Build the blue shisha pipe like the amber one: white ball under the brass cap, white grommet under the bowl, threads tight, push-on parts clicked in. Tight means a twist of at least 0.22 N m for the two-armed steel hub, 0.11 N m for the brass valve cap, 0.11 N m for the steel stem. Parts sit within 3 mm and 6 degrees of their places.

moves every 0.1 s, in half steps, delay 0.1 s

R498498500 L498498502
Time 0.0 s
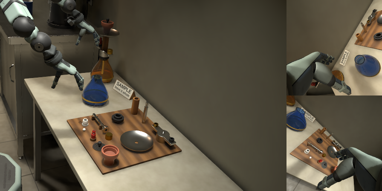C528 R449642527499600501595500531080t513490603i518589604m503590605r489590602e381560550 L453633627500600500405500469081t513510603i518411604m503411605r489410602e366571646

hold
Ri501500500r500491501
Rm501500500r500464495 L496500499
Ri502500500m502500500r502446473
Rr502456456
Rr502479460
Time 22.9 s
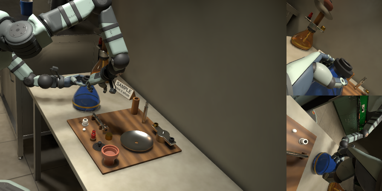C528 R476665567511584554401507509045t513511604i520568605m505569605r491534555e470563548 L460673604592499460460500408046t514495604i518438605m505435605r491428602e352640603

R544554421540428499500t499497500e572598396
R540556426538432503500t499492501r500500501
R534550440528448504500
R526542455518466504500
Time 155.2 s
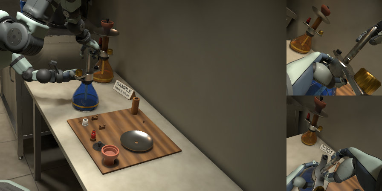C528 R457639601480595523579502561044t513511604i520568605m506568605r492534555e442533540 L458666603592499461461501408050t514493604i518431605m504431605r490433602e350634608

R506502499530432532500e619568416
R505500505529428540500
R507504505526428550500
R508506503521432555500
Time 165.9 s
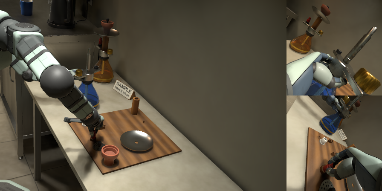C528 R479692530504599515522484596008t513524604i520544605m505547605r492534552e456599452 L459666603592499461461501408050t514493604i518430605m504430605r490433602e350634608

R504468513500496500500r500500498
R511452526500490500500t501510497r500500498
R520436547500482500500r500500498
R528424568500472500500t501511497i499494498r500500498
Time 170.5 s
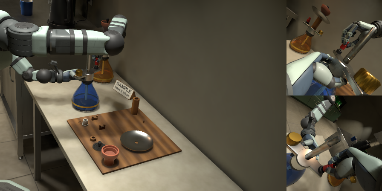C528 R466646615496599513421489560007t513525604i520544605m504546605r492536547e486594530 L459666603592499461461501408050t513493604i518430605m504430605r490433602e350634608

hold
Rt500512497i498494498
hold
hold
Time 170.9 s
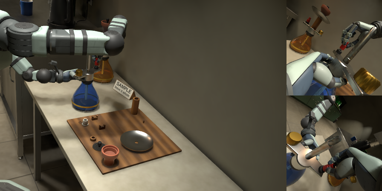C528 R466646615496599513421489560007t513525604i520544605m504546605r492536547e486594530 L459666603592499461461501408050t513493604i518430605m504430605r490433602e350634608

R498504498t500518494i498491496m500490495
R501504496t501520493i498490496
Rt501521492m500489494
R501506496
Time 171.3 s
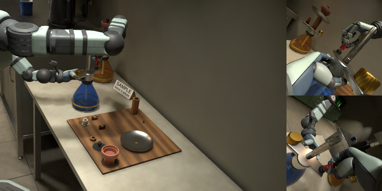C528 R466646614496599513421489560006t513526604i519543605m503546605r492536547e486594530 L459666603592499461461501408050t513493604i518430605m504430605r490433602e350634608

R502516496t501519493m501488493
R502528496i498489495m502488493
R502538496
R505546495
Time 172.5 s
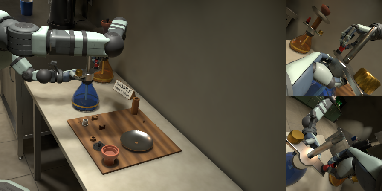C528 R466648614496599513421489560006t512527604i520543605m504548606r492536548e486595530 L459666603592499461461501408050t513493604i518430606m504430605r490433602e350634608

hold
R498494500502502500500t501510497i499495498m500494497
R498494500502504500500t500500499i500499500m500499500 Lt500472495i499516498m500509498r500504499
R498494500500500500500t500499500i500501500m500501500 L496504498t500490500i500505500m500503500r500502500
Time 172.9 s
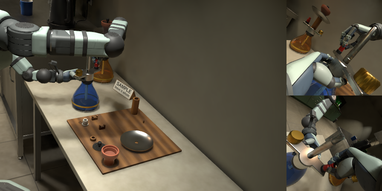C528 R466648614496599513422488561006t512527604i521544605m504548606r492536548e486595530 L459666603592499461461501408050t513493604i518430606m504430605r490433602e350634608

L496502499t500501500i500499500m500499500r500499500
R496498499500498500500t500499500i499501500m500501500 L496498499
R496498499m500502500 L496496498i500499500m500499500r500499500
R498492500t500496500i500505500m500505500 Lt500500499i500499500m500499500r500499500
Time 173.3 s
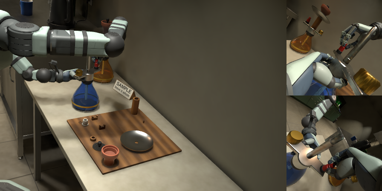C528 R466648614495599513421488560010t512524604i520546606m504549606r492536548e486595530 L458666603592500461461500408054t513495604i519428606m504428605r490431602e349633609

R498482498t501491500i500513499m500510499r500499504 L496496499t500502500i500497500m500497500r500497500
R505470495500504498500t501489500i500519498m500511499r500498505 Lt500507500i499493500m500493500r500493500
R517462490498510498500t501493500i499513499m501508499r500498505 Lt500509500i499491500m500491500r500490500
R541468481496524499500t500498500i499505500r500499504 L492498501t500508500i499490500m500490500r500489500
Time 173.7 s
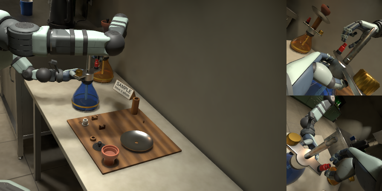C528 R467643614496599513422489562031t512516604i520560605m504559605r492534552e486593529 L458666603592500461461500408063t513499604i518423606m504423605r490426602e349633609

R566484474496540499500i500500501m501502500 L485498504i500493500r500492500
R587514467494554499500t500497500i500503500m500505500 L473498509i500497500
R602538460492564501500t500493500i500507500m500508500r500500501 L462496513i500501500m499500500
R606558459492570501500i500507500m500508500 L456490515500498500500i500502500
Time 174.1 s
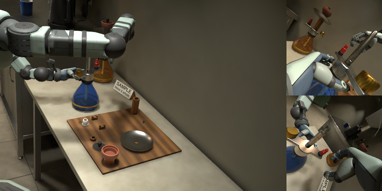C528 R484643608500600510446492584038t512514604i520564605m505564605r492534555e488592521 L454665604592500461461500408078t513506604i518415606m504415605r490417602e347632611

R603568463492570501500e501530464 L454478514500496500500
R599572464492568503500i500502500 L458464511500494500500
R593576465494564503500 L463452505500492500500
R581574468496554501500 L468444502500490498500t499499500
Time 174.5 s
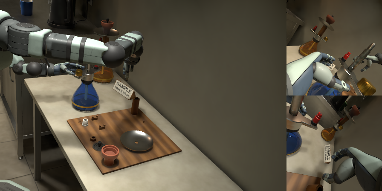C528 R507658601501600503496497600049t512508604i520570605m505571605r492533555e488598512 L446660607593501464464500407077t513506604i518417606m503416605r490417602e340628617

R566570474496540501500 L468440500500490498500e473476519
R545554481498524500500 L468438500500490500500e473476519
R523532491500510498500 L470440500500490500500
R509514495500504498500 L472444498500490498500
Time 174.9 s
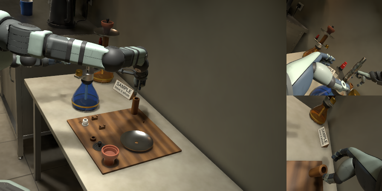C528 R520672596500600500522500598050t512508604i520570605m505571605r492533555e488602512 L439647608596501472472500404076t512505604i518417605m503416605r490417602e334622621

L476450499500492498500
L482466500
L488480498500498500500
L492492499
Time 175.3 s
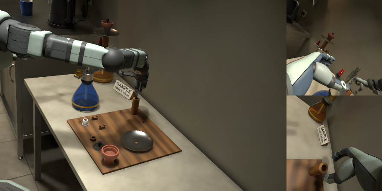C528 R521673595500600500523500597050t512508604i520570605m505571605r492533555e488602512 L435638608597500476476500403076t512505604i518417605m503416605r490417602e331617624

hold
L498498498
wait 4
R496496498
hold
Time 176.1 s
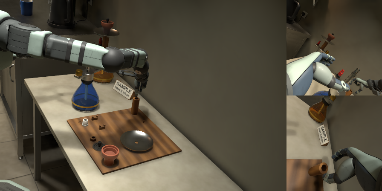C528 R521673596500600500523500597050t512508604i520570605m505571605r492533555e488602512 L435637608597500477477500403076t512505604i518417605m503416605r490417602e330617624

hold
hold
R496502499
R496510499
R494520499498500500500
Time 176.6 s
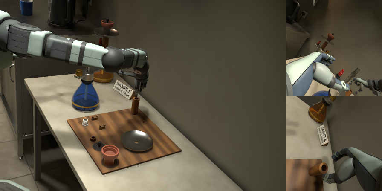C528 R521673595500600500523500597050t512508604i520570605m505571605r492533555e488602512 L435637608597500477477500403076t512505604i518417605m503416605r490417602e330617624

R494528499t500503500i500498500m500498500
R494532499t500506500i500494500m500495500
R494534497
R496524498t500505500i500495500m500495500
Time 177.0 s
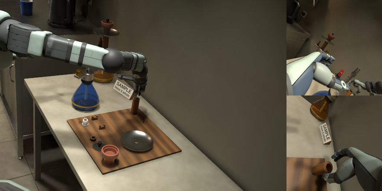C528 R520679595500600499523501597045t512510604i520568605m505569605r492533555e488604513 L435637608597500477477500403076t512505604i518417605m503416605r490417602e330617624

R498514498t500504500i500495500m500495500
R498504500t500504500m500495500
Ri500496500m500495500
Rt500503500i500496500m500495500
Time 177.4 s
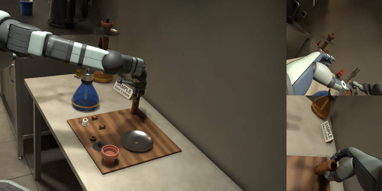C528 R520683595500600500523500597034t513516604i520562605m505563605r492533555e488606514 L435637608597500477477500403076t512505604i518417605m503416605r490417602e330617624

Rt500503500i500496500m500495500
Rt500499500i500496500m500499500
Ri500496500m500501500
Rt500505500i500499500m500497499
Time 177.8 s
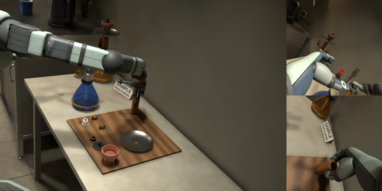C528 R520683595500600500523500597029t513516604i520558605m505559606r492533555e488606514 L435637608597500477477500403076t512505604i518417605m503416605r490417602e330617624

Rt501514498i499497499m500494498r500500498
Rt501512498i499497499m500493498
Rt500509498r500500497
Rt500511498i500495499m499492498
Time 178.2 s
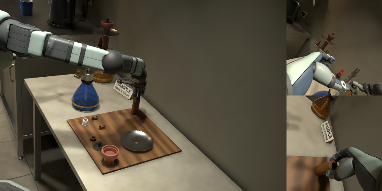C528 R520683595500600500523500597025t513519604i519556605m506558605r492534554e488606514 L435637608597500477477500403076t512505604i518417605m503416605r490417602e330617624

R498492500t500512497r500500498
R498486500t501513497i500494498m500491497r500500498
R496474498t501514497m500491497r500500498
R496462498r500500498
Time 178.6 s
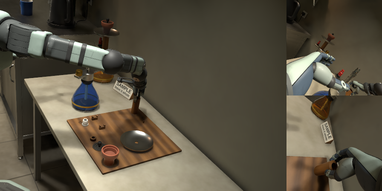C528 R520681595500600499523500597024t513519604i520555605m505558605r492534551e488605514 L435637608597500477477500403076t512505604i518417605m503416605r490417602e330617624

R494448499
R488438500500498500500i499495499r500501498
R476426501500492500500
R463416503500486502500
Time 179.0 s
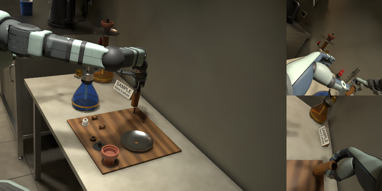C528 R518670595500600500521500598024t513519604i520555605m505558605r492534549e488601511 L435637608597500477477500403076t512505604i518417605m503416605r490417602e330617624

R447406505500480502500
R433398508500474500500t500515496m500490497r500501499
R424400509500472500500t500517495i499494498e501482504
R420400508500470500500t501519495i499493498m500489496
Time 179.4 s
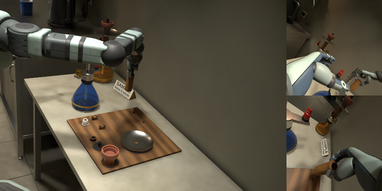C528 R506649597500600500505500600024t513519604i520555605m505558605r492535548e488595508 L435637608597500477477500403076t512505604i518417605m503416605r490417602e330617624

R418406508500468500500t501520494i499492498m500488495r499501499
R416404510500468500500
R414406507500470502500e496458528
R414406509500470502500e495446528
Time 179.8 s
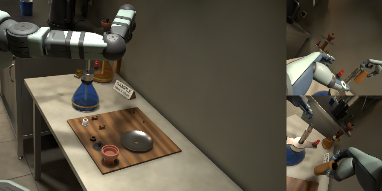C528 R489629598500600500482500598023t512520604i520554605m506558605r491536547e488590511 L435637608597500477477500403076t512505604i518417605m503416605r490417602e330617624

R412408509500472502500e491438527
R410414509500472500500t501513497i499496499m499491497e485432524
R414428507500476500500e483438520
R418444508500482500500e482444516
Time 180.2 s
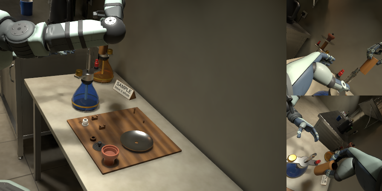C528 R470610600500600500461500592024t513519604i520554605m505558605r491536547e486577516 L435638608597500477477500403076t512505604i518417605m503416605r490417602e330617624

R435470506500490500500
R455490504
R475504503500498502500
R490508501
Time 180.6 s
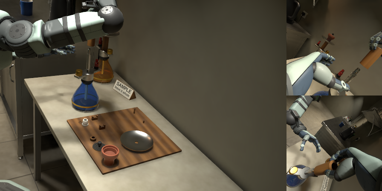C528 R458605602500600500455500589024t513519604i520554605m505558605r491536547e483570518 L435637608597500477477500403076t512505604i518417605m503416605r490417602e330617624

hold
R498500498
hold
hold
R496502499502500498500
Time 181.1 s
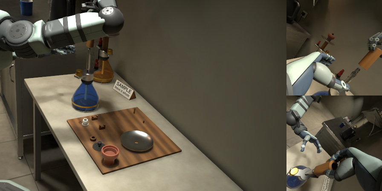C528 R458606602500600500455500589024t513519604i520554605m505558605r491536547e483570518 L435637608597500477477500403076t512505604i518417605m503416605r490417602e330617624

R494508499504500499500
R494510499
R496510499
R496512499
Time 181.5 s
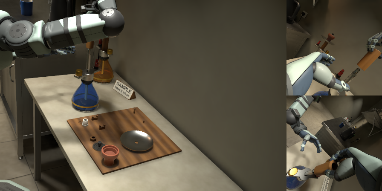C528 R457608602500600502455499589024t513519604i520554605m505558605r491536547e484571517 L435637608597501477477500403076t512505604i518417605m503416605r490417602e330617624

R496512499
R496510499
R496510499
R498512498
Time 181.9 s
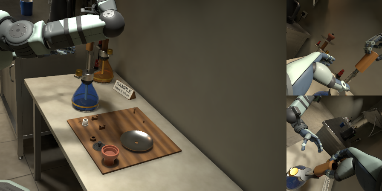C528 R457611602500600501454499589024t513519604i520554605m505558605r491536547e484573517 L435637608597500477477500403076t512505604i518417605m503416605r490417602e330617624

R498512498
R496512498
R496510499
R496504499502500498500
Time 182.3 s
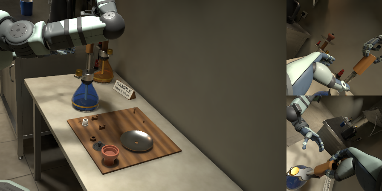C528 R457614602500600501455499589024t513519604i520554605m505558605r491536547e485574516 L435637608597500477477500403076t512505604i518417605m503416605r490417602e330617624

hold
hold
R498500498
R498502498
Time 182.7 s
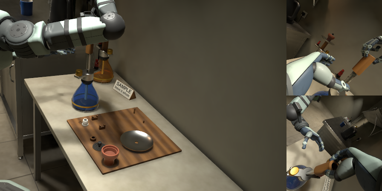C528 R457614602501600502455498589024t513519604i520554605m505558605r491536547e485574516 L435637608597500477477500403076t512505604i518417605m503416605r490417602e330617624

R498502498
R496502498
R496506498
R496508498
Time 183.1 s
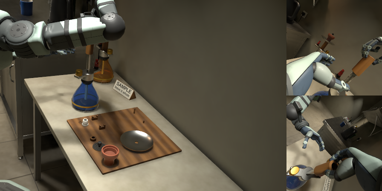C528 R457616602501600502455498589024t513519604i520554605m505558605r491536547e485575516 L435637608597500477477500403076t512505604i518417605m503416605r490417602e330617624

R498508500
R498508500
hold
hold
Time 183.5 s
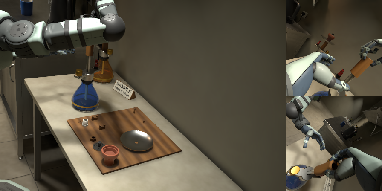C528 R458617602501600502455498589024t513519604i520554605m505558605r491536547e485576516 L435637608597500477477500403076t512505604i518417605m503416605r490417602e330617624

hold
R496518498
R496538498
R498556500
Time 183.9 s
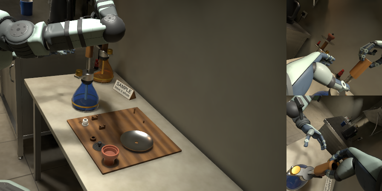C528 R457620602501600502455498589024t513519604i520554605m505558605r491536547e486576515 L435637608597500477477500403076t512505604i518417605m503416605r490417602e330617624

R498564500
R496566499t500514497i499496499
R496560499500500500500
R496538499
